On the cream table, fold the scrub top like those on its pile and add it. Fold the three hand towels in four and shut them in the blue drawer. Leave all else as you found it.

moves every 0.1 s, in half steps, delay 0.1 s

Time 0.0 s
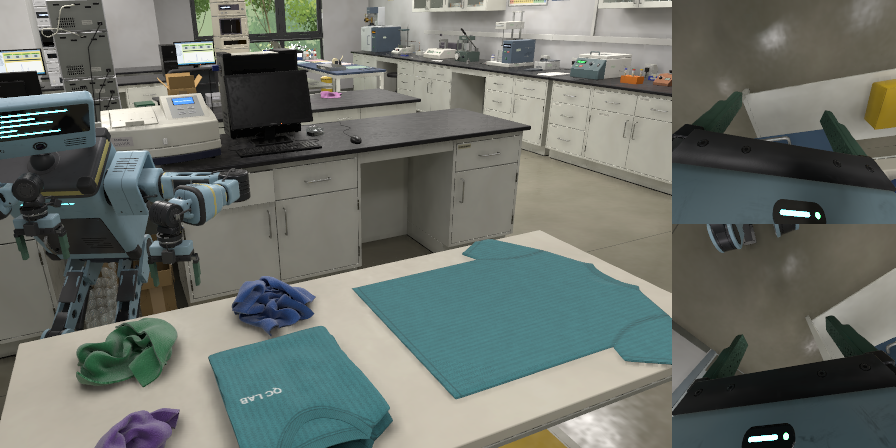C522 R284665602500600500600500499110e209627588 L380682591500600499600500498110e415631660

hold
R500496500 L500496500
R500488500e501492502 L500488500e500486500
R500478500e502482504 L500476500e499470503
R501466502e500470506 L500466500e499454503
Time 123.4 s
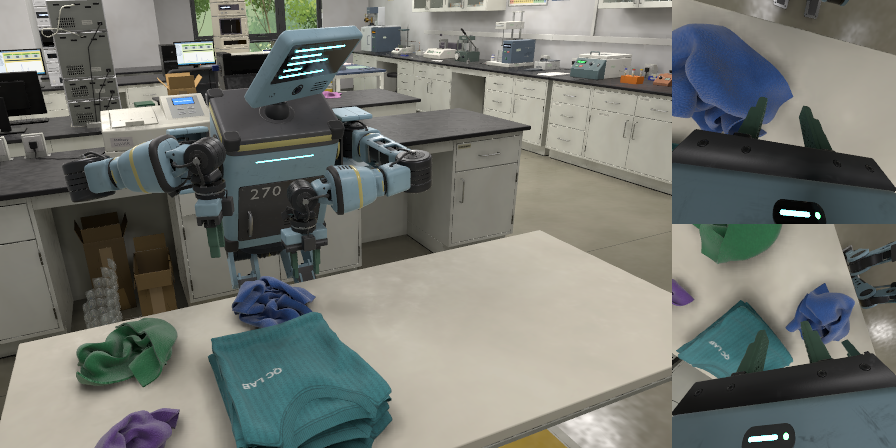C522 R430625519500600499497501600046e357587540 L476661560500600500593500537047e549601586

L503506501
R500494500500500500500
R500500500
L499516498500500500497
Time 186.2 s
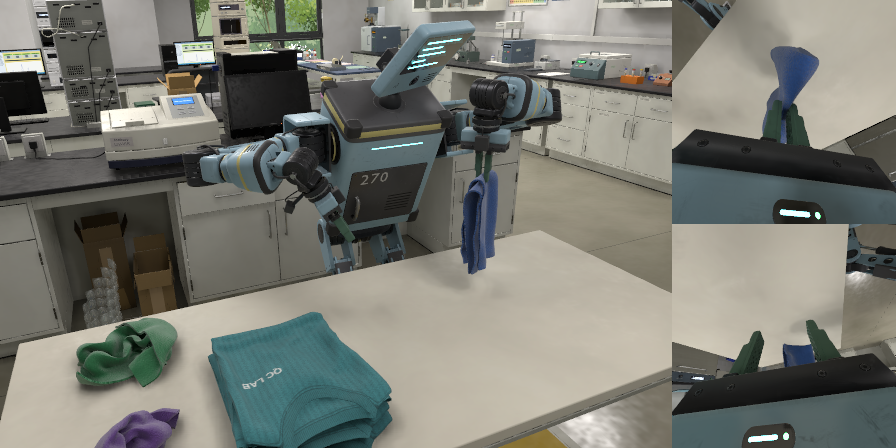C522 R505635559550586510482499598060e409595590 L592604573500600500588500452009e645569625

hold
B500499499
B499497497
B499494493
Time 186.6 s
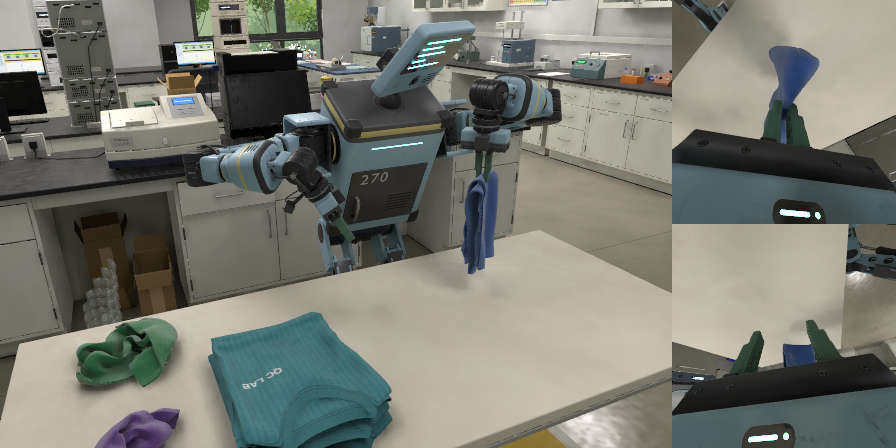C522 R504635559550586510483499598060e409595590 L591604573500600500588500452009e644569625

B498490490
B497486486
B497483483
B496480479
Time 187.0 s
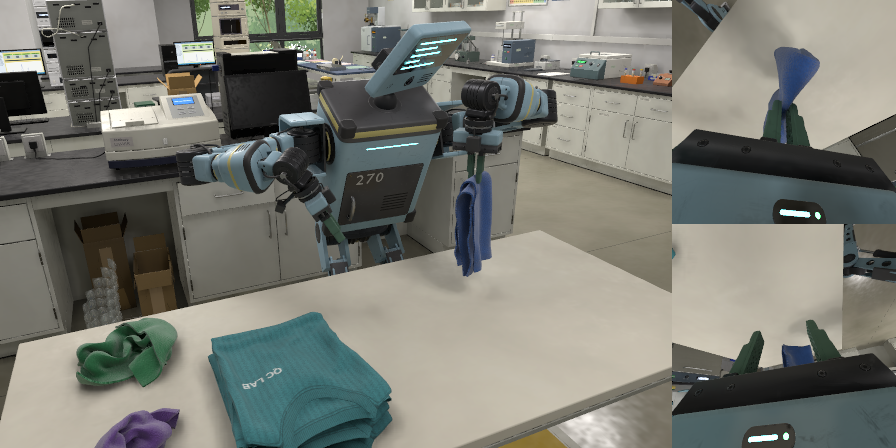C522 R497635559550586508485499599060e403595593 L585604571500600500587500450009e639569621

B495477477
B495475474
B494472471
B493470468
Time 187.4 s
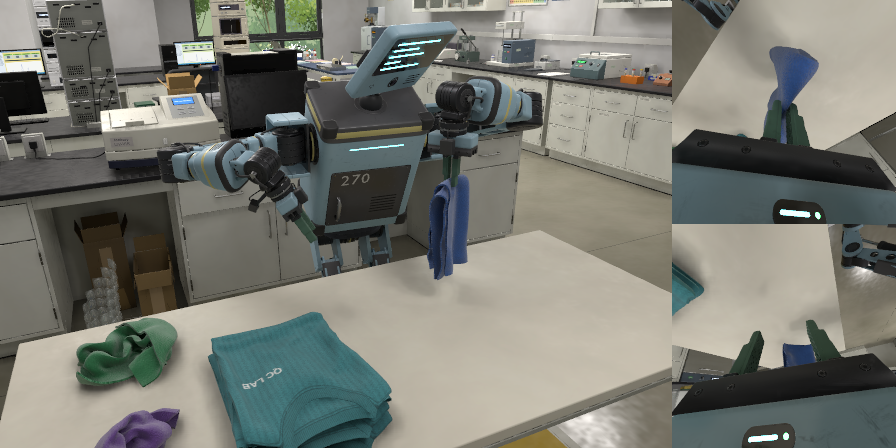C522 R479635560551586505492499600060e387595601 L567604566500600500583500444009e625569612

B493468466
B493466465
B492465463
B492464462
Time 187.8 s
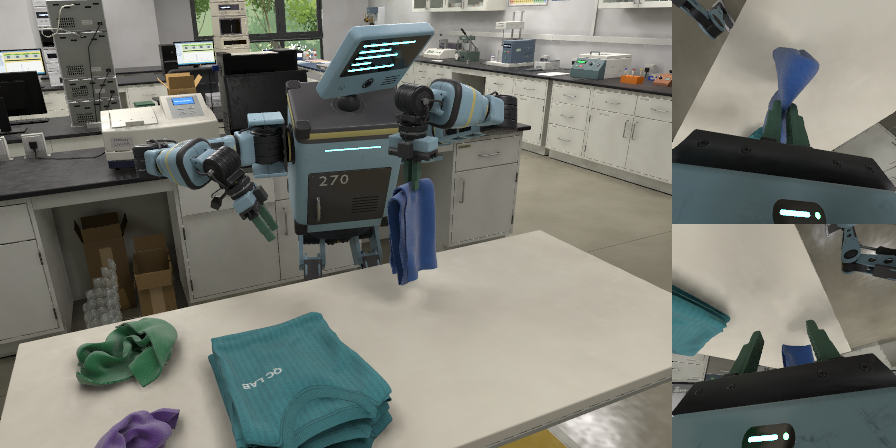C522 R453635563551586500503499600060e366595613 L541604560500600500577500436009e604569601

B492463461
B491461460
B491461460
B491461459
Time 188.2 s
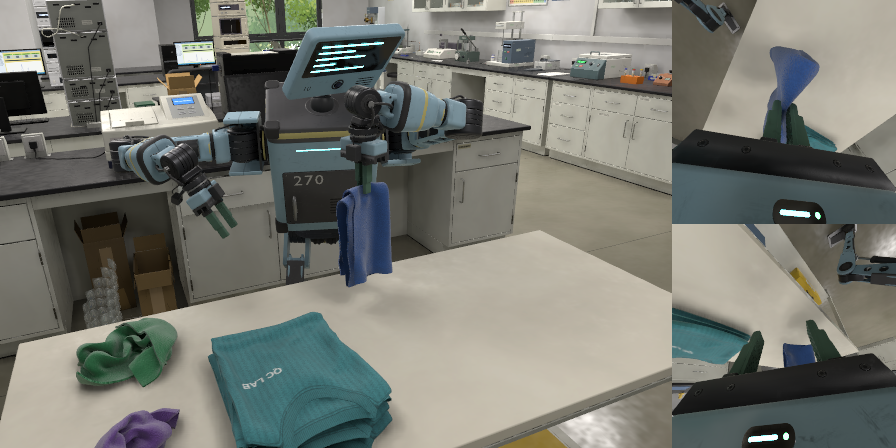C522 R424635571550586494514499599060e343595631 L511604558500600500569500427009e578569591

B491462460
B491462460
L501500502500502500497 B492463461
B492464463
